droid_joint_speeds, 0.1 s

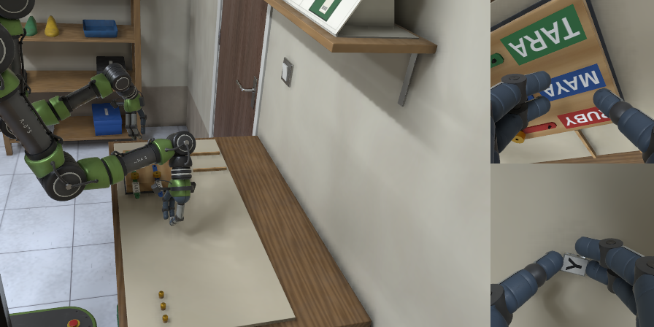R joints -22 15 83 -33 -109 -92, 495 -94 64, -19 9 -98, -20 97 13, 14, tips 0 -16 145, 12 11 146, -12 18 147. L joints 17 -11 124 -16 -79 -133, 436 330 139, 16 -18 -97, 50 86 -8, 35, tips 0 26 146, 12 -26 147, -12 -25 146. Torso joints 759. Base. Camera 320 -1244 957, 28 82 -51, 96 -27 10

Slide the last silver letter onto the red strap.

[-0.37, 0.17, -0.27, -0.20, 0.79, -1.29, 1.00, 0.000, 0.000, 0.000, 0.000, 0.000, 0.000, 0.000, 0.000, 0.000, 0.00, -0.01, 0.02, 0.00, 0.00, 0.00, 0.72, 0.000, 0.000, 0.000, 0.000, 0.000, 0.000, 0.000, 0.000, 0.000, 0.000, 0.000, 0.000, 0.00]
